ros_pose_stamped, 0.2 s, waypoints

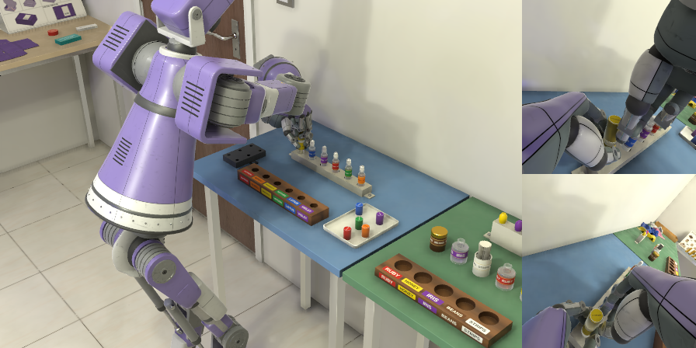R 498 69 914, 0 0 -100, 25 -97 0, 8, tips 15 34 125, 23 58 126, 7 57 125, -10 40 65. L 506 72 870, -32 -79 -53, -93 38 -1, 9, tips 17 -36 124, 23 -58 125, 5 -61 124, -10 -43 56. Base. Camera -742 -1316 1868, 53 68 -51, 78 -63 -3
right_pose: {position: {x: 0.4985, y: 0.0690, z: 0.9138}, orientation: {x: 0.992, y: 0.125, z: 0.000, w: 0.002}}
right_gripper: {position: 0.0080}
right_thumb: {thumb_x: 0.0146, thumb_y: 0.0344, thumb_z: 0.1249}
right_index: {index_x: 0.0235, index_y: 0.0579, index_z: 0.1258}
right_middle: {middle_x: 0.0066, middle_y: 0.0570, middle_z: 0.1253}
right_ring: {ring_x: -0.0097, ring_y: 0.0401, ring_z: 0.0654}
left_pose: {position: {x: 0.5059, y: 0.0719, z: 0.8699}, orientation: {x: 0.486, y: -0.728, z: 0.273, w: 0.400}}
left_gripper: {position: 0.0092}
left_thumb: {thumb_x: 0.0168, thumb_y: -0.0356, thumb_z: 0.1242}
left_index: {index_x: 0.0228, index_y: -0.0582, index_z: 0.1246}
left_middle: {middle_x: 0.0049, middle_y: -0.0613, middle_z: 0.1242}
left_ring: {ring_x: -0.0101, ring_y: -0.0435, ring_z: 0.0558}
base: {forward: 0.0000, left: 0.0000, turn_left: 0.000}

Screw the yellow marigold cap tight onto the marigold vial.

right_pose: {position: {x: 0.4981, y: 0.0689, z: 0.9142}, orientation: {x: 0.992, y: 0.126, z: 0.000, w: 0.002}}
right_gripper: {position: 0.0063}
right_thumb: {thumb_x: 0.0146, thumb_y: 0.0364, thumb_z: 0.1249}
right_index: {index_x: 0.0235, index_y: 0.0577, index_z: 0.1258}
right_middle: {middle_x: 0.0067, middle_y: 0.0572, middle_z: 0.1253}
right_ring: {ring_x: -0.0098, ring_y: 0.0400, ring_z: 0.0658}
left_pose: {position: {x: 0.5043, y: 0.0706, z: 0.8693}, orientation: {x: 0.485, y: -0.727, z: 0.272, w: 0.403}}
left_gripper: {position: 0.0005}
left_thumb: {thumb_x: 0.0178, thumb_y: -0.0666, thumb_z: 0.1102}
left_index: {index_x: 0.0208, index_y: -0.0452, index_z: 0.1186}
left_middle: {middle_x: 0.0051, middle_y: -0.0455, middle_z: 0.1169}
left_ring: {ring_x: -0.0101, ring_y: -0.0435, ring_z: 0.0557}
base: {forward: 0.0001, left: -0.0001, turn_left: 0.000}
